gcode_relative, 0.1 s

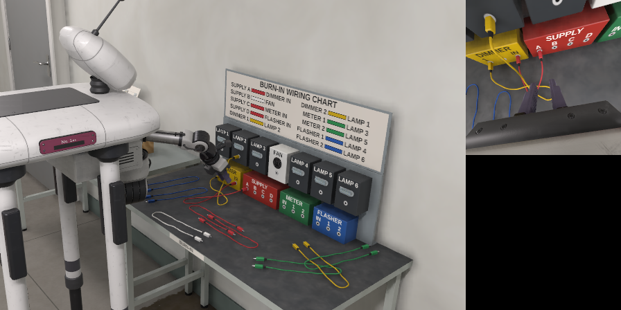R 766 161 109, 58 1 -82, 2 -100 0, 25. Camera -460 -1277 922, 62 70 -35, 76 -65 4

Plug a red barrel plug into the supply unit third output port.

G91 G1 X-14.7 Y-9.7 Z7.5 A0.0 B0.1 C-3.8 S24.6
